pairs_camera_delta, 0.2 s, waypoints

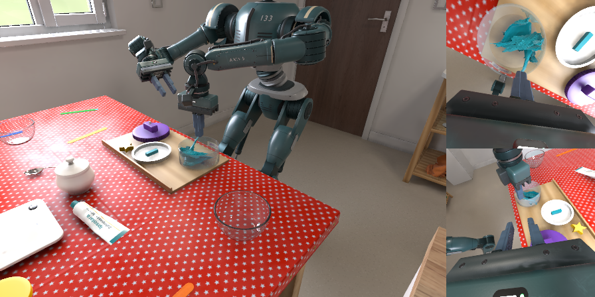R -184 -193 911, 54 80 -26, -76 33 -56, 30. L -73 -50 836, 0 87 50, -89 -23 39, 0. Base. Camera 1196, 0 -87 -50

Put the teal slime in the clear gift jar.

R: position x=+0 y=+0 z=+0 | L: position x=+9 y=+7 z=-11 rotation rx=+0.0 ry=+7.8 rz=+4.5
